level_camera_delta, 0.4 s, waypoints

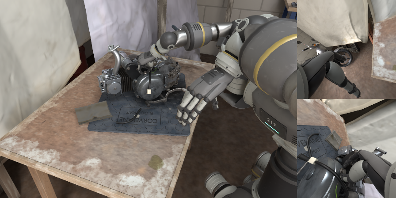R -17 548 980, -3 93 36, -99 1 -11, 8, tips 12 24 104, 17 53 105, 5 36 55, -9 35 50, -19 35 45. L 117 347 429, 0 100 0, 92 0 40, 81, tips 13 10 103, 18 -89 104, 3 -90 105, -11 -90 102, -24 -88 86. Camera 739, 0 59 81, 100 0 0

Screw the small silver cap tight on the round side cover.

R501500502499434500504t501497500i496503500m500500506r500500504l501498503 L500500500
